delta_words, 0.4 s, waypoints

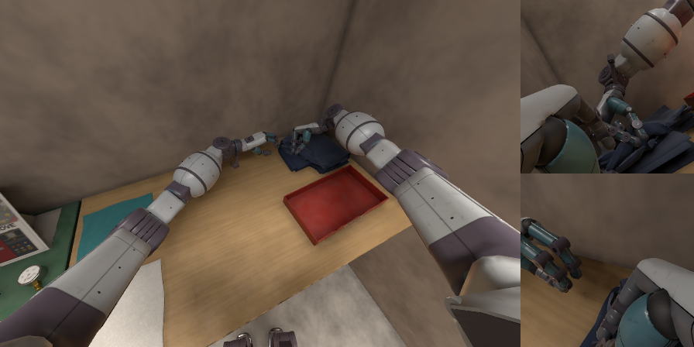R 176 634 688, -39 76 -52, -68 15 72, 0, tips 20 39 152, 26 57 153, 9 56 79. L 59 610 670, 66 69 29, -63 72 -28, 30, tips 21 -33 154, 30 -83 155, 6 -83 154. Base. Camera 695, 0 77 64, 100 0 0

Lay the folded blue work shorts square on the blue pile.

R left 2 up 2 near 2 tipaway 2 cw 1 tipright 1t505530489i505475487m500499500 L near 1 close 1t500499500i500500500m500500500 B499500500
